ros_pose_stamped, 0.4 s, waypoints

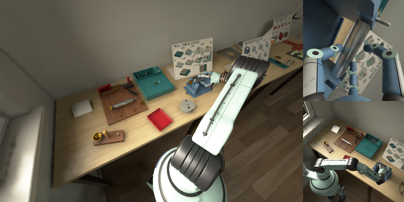R 274 -625 115, 89 0 -46, 45 -15 88, 52, tips 0 -36 146, 30 17 146, -29 15 145. Base. Camera 23 159 700, 46 -43 -77, -69 -73 0
pose: {position: {x: 0.2744, y: -0.6255, z: 0.1154}, orientation: {x: 0.648, y: 0.555, z: 0.396, w: 0.339}}
gripper: {position: 0.0523}
thumb: {thumb_x: 0.0000, thumb_y: -0.0355, thumb_z: 0.1462}
index: {index_x: 0.0296, index_y: 0.0175, index_z: 0.1461}
middle: {middle_x: -0.0287, middle_y: 0.0153, middle_z: 0.1453}
base: {forward: 0.0000, left: 0.0000, turn_left: 0.000}

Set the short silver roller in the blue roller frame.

pose: {position: {x: 0.2610, y: -0.6260, z: 0.1223}, orientation: {x: 0.648, y: 0.556, z: 0.397, w: 0.337}}
gripper: {position: 0.0551}
thumb: {thumb_x: 0.0000, thumb_y: -0.0350, thumb_z: 0.1461}
index: {index_x: 0.0299, index_y: 0.0177, index_z: 0.1461}
middle: {middle_x: -0.0301, middle_y: 0.0173, middle_z: 0.1470}
base: {forward: 0.0001, left: -0.0001, turn_left: 0.000}
